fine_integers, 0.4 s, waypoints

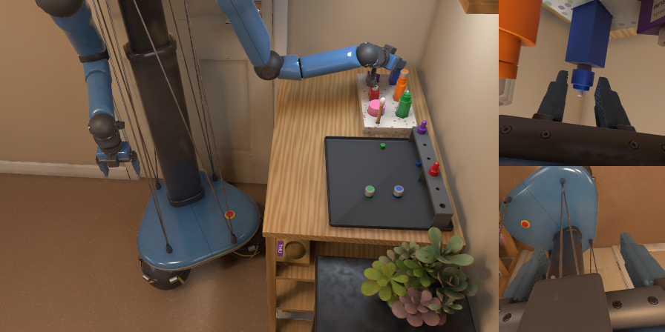R 148 -225 807, -14 2 -99, -35 -94 3, 94. L 206 808 952, -24 84 -50, -96 -27 0, 36. Base. Camera 1224 -178 1821, -65 25 -72, 40 92 -5
14754,-22452,80712,30796,-5554,-2191,9400,20639,80771,95192,-18259,13883,10620,3593,0,0,0

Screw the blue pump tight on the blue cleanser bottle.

14778,-22470,80638,30815,-5522,-2238,9400,20802,79830,96458,-21548,10147,7302,3893,-20,6,1
